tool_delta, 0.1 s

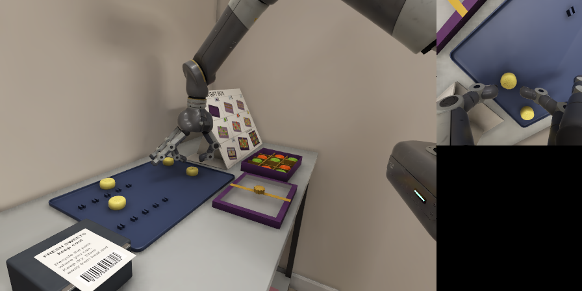R -66 283 748, -3 100 -1, -93 -4 -36, 40, tips 0 -33 158, 30 124 157, 0 30 161, -30 122 159. Base. Camera 1156, 2 29 96, 100 -6 0

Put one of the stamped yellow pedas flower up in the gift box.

R499499509500500500499t500500501i500500501m500499499r500502498 B500500500
